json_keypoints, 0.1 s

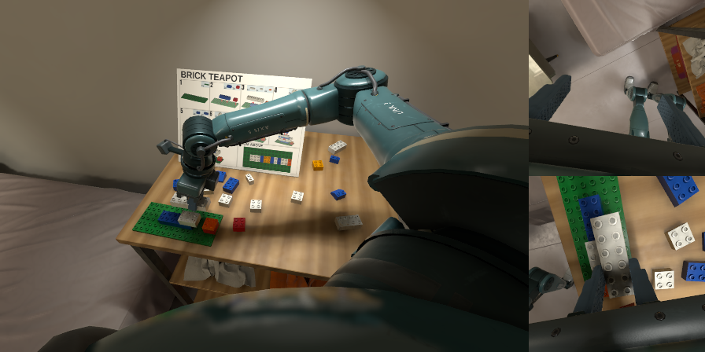R 478 -140 87, 19 17 -97, 65 -76 -1, 31. L 452 363 297, 0 0 -100, 0 -100 0, 110. Base. Head -39 46. Camera 92 -50 545, 54 -44 -72, -63 -78 0
{"right": {"points": [455.1, -160.5, 203.5, 461.2, -120.5, 87.8, 494.0, -159.0, 87.2]}, "left": {"points": [452.2, 362.6, 417.0, 452.2, 297.7, 296.9, 452.1, 427.7, 297.0]}, "base": [0.0, 0.0, 0.000], "head": [-0.680, 0.805]}

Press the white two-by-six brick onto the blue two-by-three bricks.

{"right": {"points": [479.0, -120.9, 204.2, 496.9, -92.7, 88.4, 509.7, -108.1, 88.4]}, "left": {"points": [452.1, 362.7, 417.1, 452.1, 297.7, 297.1, 452.1, 427.7, 297.1]}, "head": [-0.678, 0.805]}
